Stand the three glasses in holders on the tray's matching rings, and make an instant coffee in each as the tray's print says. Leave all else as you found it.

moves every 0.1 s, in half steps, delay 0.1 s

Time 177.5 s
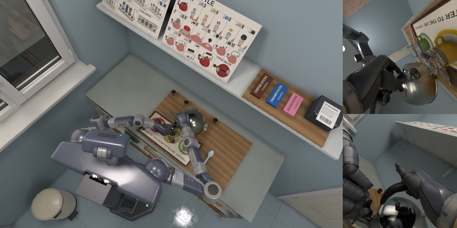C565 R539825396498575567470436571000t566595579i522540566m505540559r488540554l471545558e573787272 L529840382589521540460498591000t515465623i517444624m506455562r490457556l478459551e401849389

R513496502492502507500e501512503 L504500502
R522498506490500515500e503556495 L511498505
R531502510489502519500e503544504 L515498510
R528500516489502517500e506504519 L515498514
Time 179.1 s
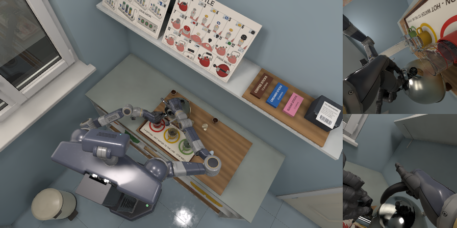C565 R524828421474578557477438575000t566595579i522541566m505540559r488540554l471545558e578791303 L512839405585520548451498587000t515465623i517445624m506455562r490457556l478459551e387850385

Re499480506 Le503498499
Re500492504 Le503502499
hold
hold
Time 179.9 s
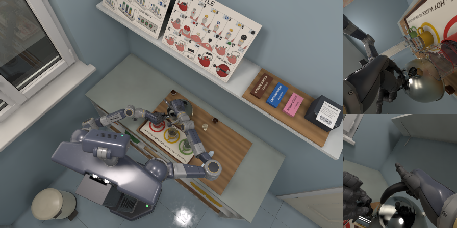C565 R526828420474578557478438575000t566595579i522541566m505540559r488540554l471545558e578793301 L514840403585521547452498588000t515465623i517444624m506455562r490457556l478459551e388850385

hold
hold
hold
hold
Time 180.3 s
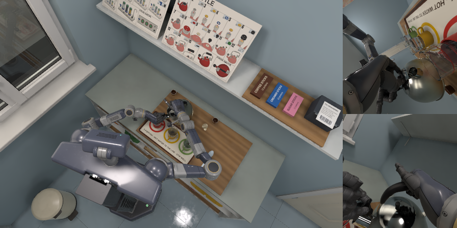C565 R526828420474578557478438575000t566595579i522541566m505540559r488540554l471545558e578793301 L514840403585521547452498588000t515465623i517444624m506455562r490457556l478459551e388850385

hold
hold
hold
hold
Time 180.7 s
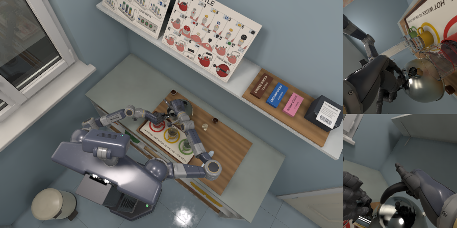C565 R526828420474578557478438575000t566595579i522541566m505540559r488540554l471545558e578793301 L514840403585521547452498588000t515465623i517444624m506455562r490457556l478459551e388850385

hold
hold
hold
hold
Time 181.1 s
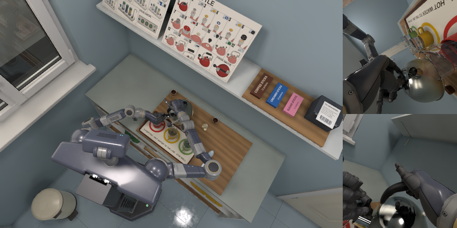C565 R526828420474578557478438575000t566595579i522541566m505540559r488540554l471545558e578793301 L514840403585521547452498588000t515465623i517444624m506455562r490457556l478459551e388850385

hold
hold
hold
hold
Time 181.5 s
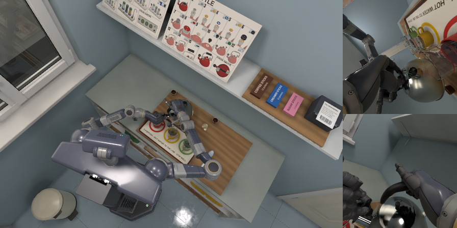C565 R526828420474578557478438575000t566595579i522541566m505540559r488540554l471545558e578793301 L514840403585521547452498588000t515465623i517444624m506455562r490457556l478459551e388850385

hold
Lt509461478i508537476
hold
hold
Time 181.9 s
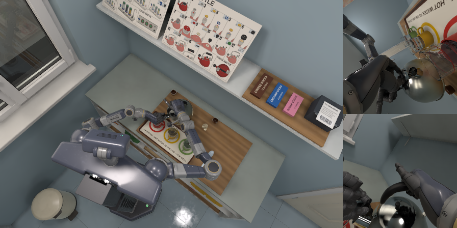C565 R526828420474578557478438575000t566595579i522541566m505540559r488540554l471545558e578793301 L514840403586521547452498588000t515465623i517444624m506455562r490457556l478459551e388850385

hold
hold
hold
hold
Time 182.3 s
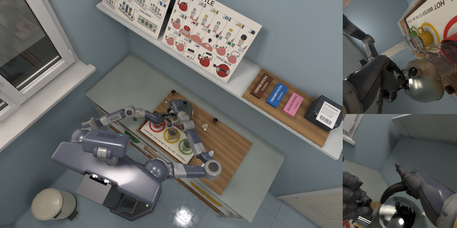C565 R526828420474578557478438575000t566595579i522541566m505540559r488540554l471545558e578793301 L514840403586521547452498588000t515465623i517444624m506455562r490457556l478459551e388850385

hold
hold
hold
hold
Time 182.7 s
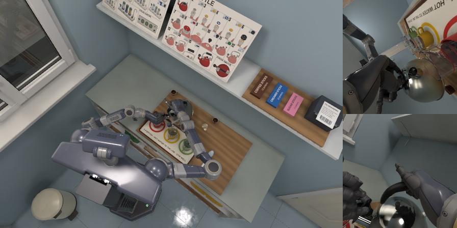C565 R526828420474578557478438575000t566595579i522541566m505540559r488540554l471545558e578793301 L514840403586521547452498588000t515465623i517444624m506455562r490457556l478459551e388850385

hold
hold
R498490508497500507500 L495492506500496500500
R496488518494498517500e496570518 L490486515500494500500
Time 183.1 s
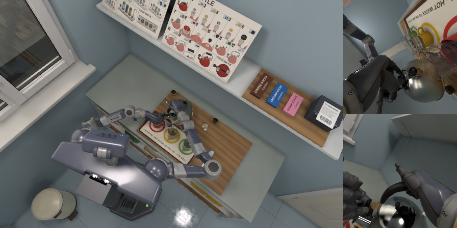C565 R526828420474578557478438575000t566595579i522541566m505540559r488540554l471545558e578793301 L514840403586521547452498588000t515465623i517444624m506455562r490457556l478459551e388850385

R495492524490498520500e494552526 L487486523
R493494523489500517500e495510533 L487488523499498502500
R494492513493502510500i501501495e498492521 L489492514
R496492500e501482512
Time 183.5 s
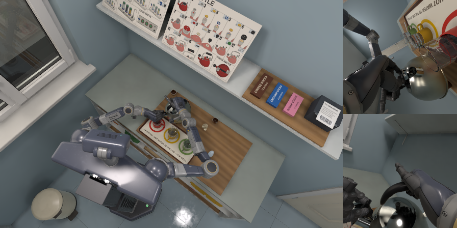C565 R525828425462576553486439578000t566595579i522541566m505540559r488540554l471545558e577806305 L512837407584522550450498586000t515465623i517444624m506455562r490457556l478459551e387848387

Re502482505
Re502480505
Re502480505
Re502482505 L500500500500500500500
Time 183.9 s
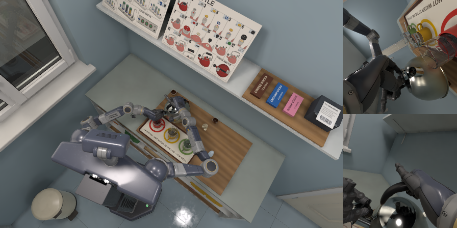C565 R525828426461575553488439578000t566595579i522541566m505540559r488540554l471545558e576806306 L511837408584522550450498586000t515465623i517444624m506455562r490457556l478459551e387848387

Re501482507
Re503468508 L499498497
Re505456504
Re505448504
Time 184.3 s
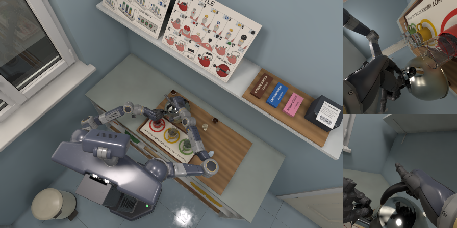C565 R525828426461575553488439578000t566595579i522541566m505540559r488540554l471545558e577805306 L512837408584523549450498586000t515465623i517444624m506455562r490457556l478459551e387848387

Re504448506
Re502456510
Re502458510
Re500462509
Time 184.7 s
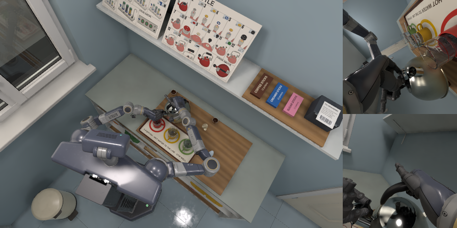C565 R525828426461575553488439578000t566595579i522541566m505540559r488540554l471545558e577799307 L511837408584522549450497586000t515465623i517444624m506455562r490457556l478459551e387848387

Re499468506
Re499474506
Re499476506
Re499476506
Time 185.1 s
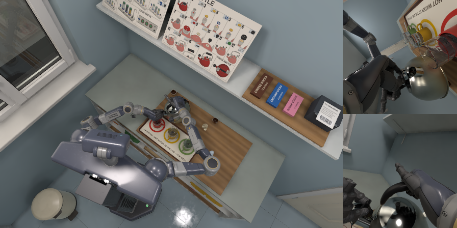C565 R525828426461575553488439578000t566595579i522541566m505540559r488540554l471545558e577796307 L512837408584522549450497586000t515465623i517444624m506455562r490457556l478459551e387848387

Re499476506
Re497448514 Le502500501
Re497452510
Re497466510 Le505502504
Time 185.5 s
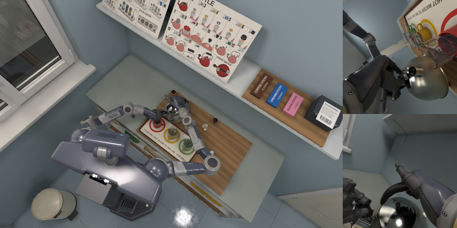C565 R525828426461575553488439578000t566595579i522541566m505540559r488540554l471545558e577794307 L512837408584523549450498586000t515465623i517444624m506455562r490457556l478459551e387848387

Re498476504
Re498478508 Le504502502
Re498480508 Le505500498
hold
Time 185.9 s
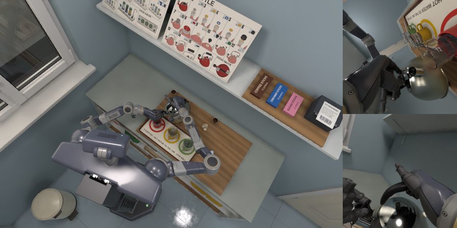C565 R525828426461575553488439578000t566595579i522541566m505540559r488540554l471545558e577792308 L512837408584523549450498586000t515465623i517444624m506455562r490457556l478459551e387848388

hold
hold
hold
hold
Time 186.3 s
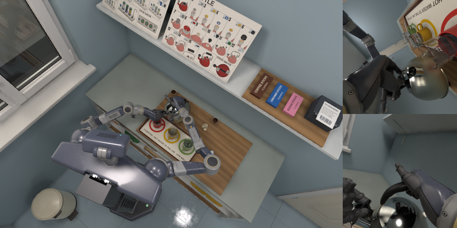C565 R525828426461575553488439578000t566595579i522541566m505540559r488540554l471545558e577792308 L512837408584522549450497586000t515465623i517444624m506455562r490457556l478459551e387848387

Re499486502 L496500498
R486490489500500491500e498482504 L489502495501500498500
R474488485503500484500e499474502 L482506491502500496500
R467486482506502478500e497470507 L477508487e495510482
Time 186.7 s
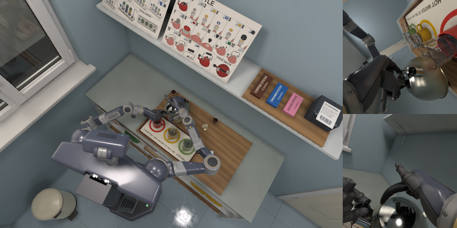C565 R524828426463576553486438578000t566595579i522541566m505540559r488540554l471545558e577792307 L511837408584522549450498587000t515465623i517444624m506455562r490457556l478459551e386849386

R462488477507502477500e497466510 L476510486e487514472
R458486477510502471500e489428517 L475512488e485514471
R458484477510504471500e493458514 L475510488
R459488478509508469500e492462516 L478508490
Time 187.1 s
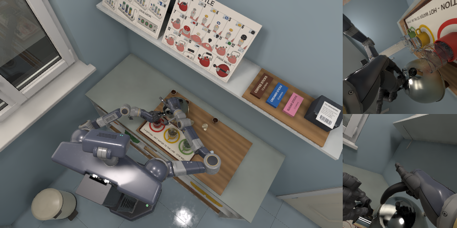C565 R518827423470576558477435573000t566595579i522541566m505540559r488540554l471545558e577787308 L506839406584520550450498586000t515465623i516444624m506455562r490457556l478459551e383852380

R463492475504508464500e491450518 L483508489
R476498477499506470500e490446515 L491506491499500502500
Re490456511 L496504494
Re492466507
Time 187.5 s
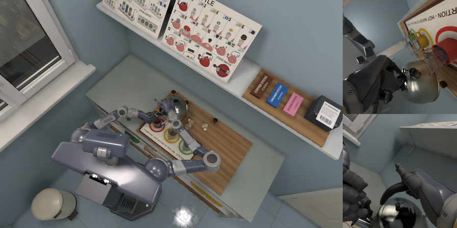C565 R512825420484575564469434569000t566595579i522540566m505540559r488540554l471545558e576785310 L502840404584520550450498586000t515465623i516444624m506455562r490457556l478459551e380854377

Re496472505
Re496474505
Re496476505
Re496476505
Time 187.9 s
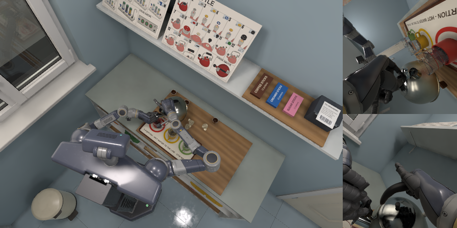C565 R512826420484575564468435569000t566595579i522540566m505540559r488540554l471545558e576784310 L503840404584520550450498586000t515465623i516444624m506455562r490457556l478459551e380854377

Re496474505
Re493472505
Re493472505
Re496474505
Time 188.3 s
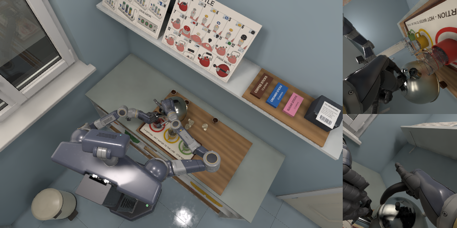C565 R512826420484575564469435569000t566595579i522540566m505540559r488540554l471545558e576784310 L502840404584520550450498586000t515465623i516444624m506455562r490457556l478459551e380854377

hold
Re500498500
hold
Re501510498
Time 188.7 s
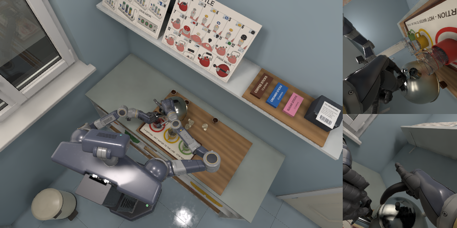C565 R512826420484575564469435569000t566595579i522540566m505540559r488540554l471545558e576786310 L502840404584520550450498586000t515465623i516444624m506455562r490457556l478459551e380854377

hold
Re502518496
hold
Re501520498
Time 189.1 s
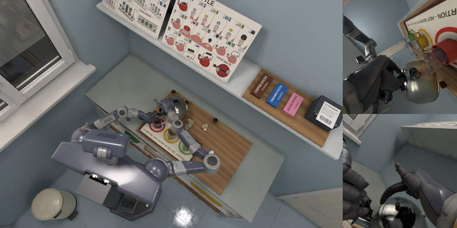C565 R512826420484575564469435569000t566595579i522540566m505540559r488540554l471545558e577794308 L503840404584520550450498586000t515465623i516444624m506455562r490457556l478459551e380854377

hold
Re498528499
Re496546498
Re493548501
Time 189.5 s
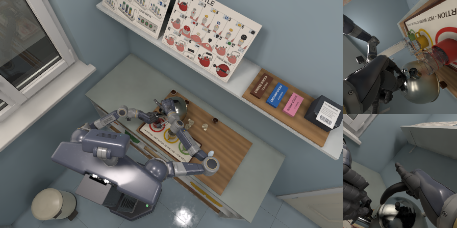C565 R512826420484576564469435569000t566595579i522540566m505540559r488540554l471545558e577803307 L503840404584520550450498586000t515465623i516444624m506455562r490457556l478459551e380854377

Re490546502
Re485554504
Re479562506
Re472570507
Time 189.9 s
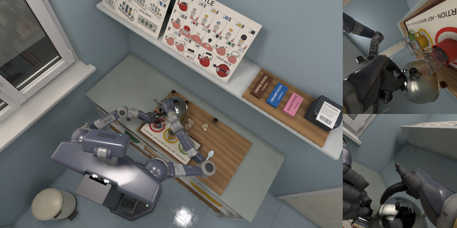C565 R512826420484576563469435569000t566595579i522540566m505540559r488540554l471545558e573818307 L503840404584521550450498586000t515465623i516444624m506455562r490457556l478459551e380854377

Re468566511
hold
hold
hold
